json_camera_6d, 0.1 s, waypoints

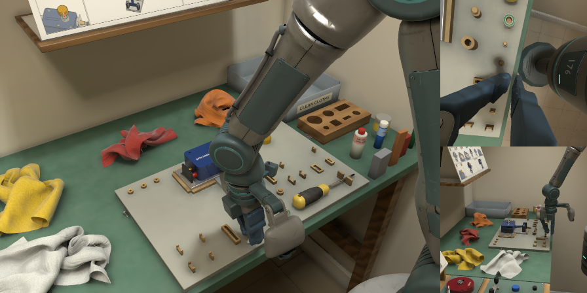R 70 180 820, 17 75 65, 50 50 -71, 8. Base. Camera 695, 0 -80 -60
{"arm": {"position": [0.070, 0.180, 0.820], "rotation": [0.847, -0.445, 0.292, 0.505, 0.497, -0.706], "gripper": 0.008}, "base": [0.000, 0.000, 0.000]}

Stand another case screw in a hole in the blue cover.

{"arm": {"position": [0.069, 0.179, 0.819], "rotation": [0.633, -0.610, 0.476, 0.748, 0.324, -0.580], "gripper": 0.013}, "base": [-0.001, 0.000, 0.000]}
